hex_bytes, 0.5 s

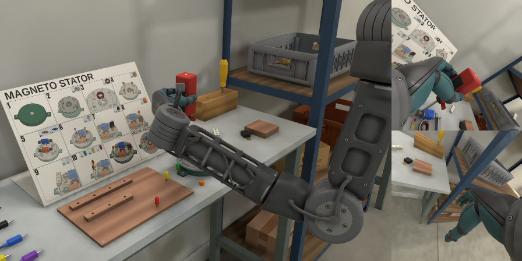R 505 420 1030, 0 100 0, -27 0 96, 86, tips 15 -4 125, 24 97 125, 6 98 125, -10 40 66. L -28 321 933, 57 10 81, 82 1 -57, 36, tips 14 -20 124, 21 -70 125, 4 -71 125, -11 -72 121. Base. Camera 529, 0 41 91, 100 -1 0

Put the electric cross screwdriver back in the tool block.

8008008008008008001A28008008008008008008008008008008008008308048058267FC7F4C99800800800800800800800800800800800800800800800
